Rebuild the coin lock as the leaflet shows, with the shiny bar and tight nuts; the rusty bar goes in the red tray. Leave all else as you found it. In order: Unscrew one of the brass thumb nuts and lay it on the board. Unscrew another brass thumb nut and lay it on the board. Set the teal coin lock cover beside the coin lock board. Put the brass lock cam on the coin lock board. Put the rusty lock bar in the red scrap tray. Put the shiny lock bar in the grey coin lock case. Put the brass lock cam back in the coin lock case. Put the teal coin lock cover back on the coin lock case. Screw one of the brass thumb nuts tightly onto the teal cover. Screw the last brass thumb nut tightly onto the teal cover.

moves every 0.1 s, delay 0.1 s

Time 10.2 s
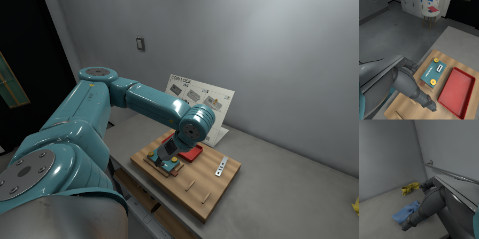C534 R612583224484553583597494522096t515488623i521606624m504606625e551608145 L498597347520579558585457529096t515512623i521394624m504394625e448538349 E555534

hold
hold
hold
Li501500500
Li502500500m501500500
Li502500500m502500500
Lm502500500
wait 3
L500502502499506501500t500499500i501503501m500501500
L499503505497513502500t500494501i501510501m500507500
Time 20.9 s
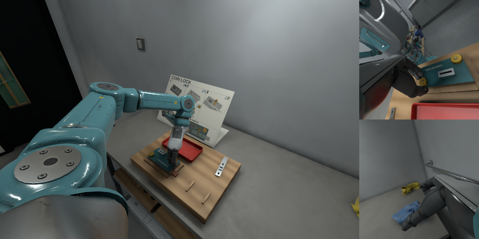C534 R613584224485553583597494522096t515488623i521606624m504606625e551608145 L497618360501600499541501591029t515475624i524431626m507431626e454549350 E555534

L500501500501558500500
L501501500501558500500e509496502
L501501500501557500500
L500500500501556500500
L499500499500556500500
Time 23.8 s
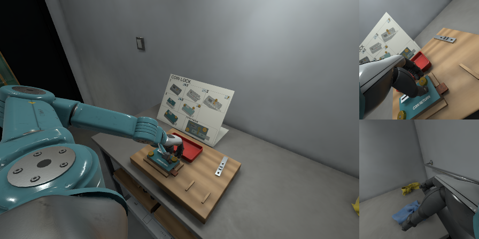C534 R612583223484553583597494522096t515488623i521606624m504606625e552607144 L496618360500600500436500423024t515473624i524434626m507434626e412543329 E555534

L500500500500497500500t500496499i500502499m500502499
L500500500500489500500t501490497i499505498m499504497
L500500499500479501500t501484495i499508497m499507496
L501500499500463501500t501488497i499507498m500506498
L501500500500450500500i499508498
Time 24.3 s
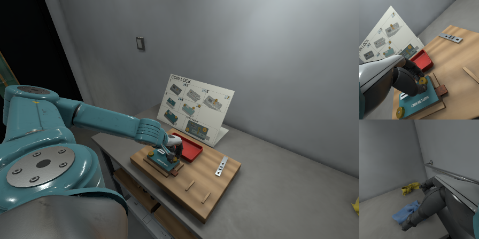C534 R612583223485553583597493522096t515488623i521606624m504606625e552607144 L496618360500600500455499411017t514468623i524436625m506437624e418544334 E555534

L501500500500444500500t503487496i498509498m500506498
L501500500500443501500t504484495i498509497m500507497e557501532
L501500501500443501500t504483494i498509497
L501500501501443501500t504484495
L501500501500442501500m499506498
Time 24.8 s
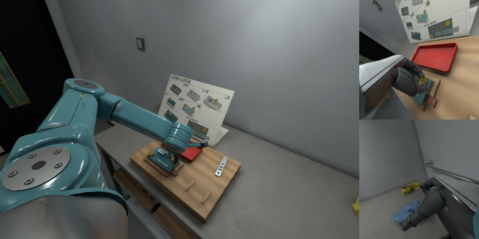C534 R612583224485553583597493522096t515488623i521606624m504606625e552608145 L496618360501600500551499414017t514469624i524437625m507438624e444545348 E555534

L501500501500442501500t505483494
L501500502500443501500
L501500502500443500500e521501503
L500500502500442500500
L500500502500442500500
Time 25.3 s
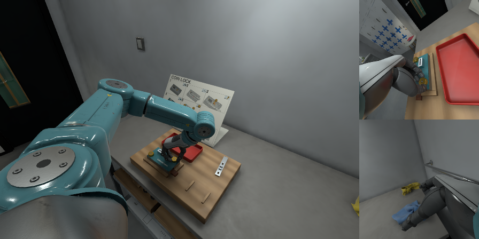C534 R612583224485553583597493522096t515488623i521606624m504606625e551608145 L496618360500600501600500500017t514469623i524437625m505438624e457547351 E555534

L500500502499442500500
L500500502500442499500
L499500501500442499500
L499500501500443499500
L499500501500443499500
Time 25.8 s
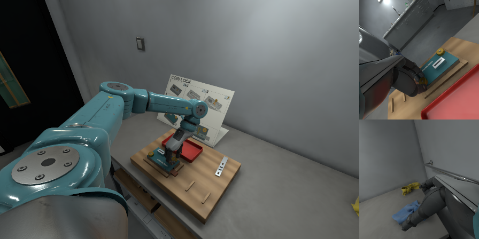C534 R612583224484553583597494522096t515488623i521606624m504606625e551608145 L496618360499600500550500586017t515469623i524436625m505438624e452549350 E555534

L498500501500442499500
L498500501500442499500
L498500500500442499500
L498500500500442499500
L499499500500442499500
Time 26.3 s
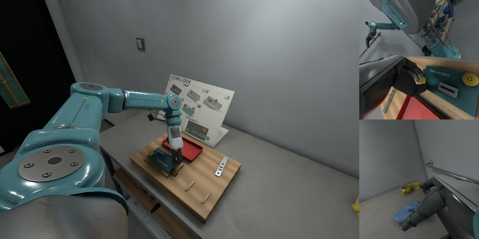C534 R612583224484553583597494522096t515488623i521606624m504606625e551608144 L496618360499600500452499588017t515469623i524436625m505438624e432546343 E555534

L499500500500442499500e458488475
L499500500500443499500
L499500499500452499500e471491479
L499499499500462499500t504483495i498511497
L500500499501467499500e488485489
